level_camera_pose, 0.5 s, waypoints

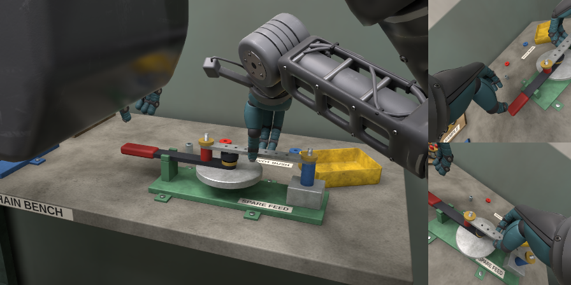R 72 292 690, -9 99 6, 22 -4 97, 16, tips 15 32 124, 22 64 125, 4 62 125, -12 60 122. L -137 256 784, 0 100 -1, -60 -1 -80, 40, tips 15 -19 124, 21 -74 125, 4 -74 125, -12 -75 122. Base. Camera 383, 0 38 93, 100 -1 0
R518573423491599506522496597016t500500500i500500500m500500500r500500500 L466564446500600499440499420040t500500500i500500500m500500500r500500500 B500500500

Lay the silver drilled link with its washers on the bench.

R518567423492599506522496597001t503528489i499483494m500493497r500496499
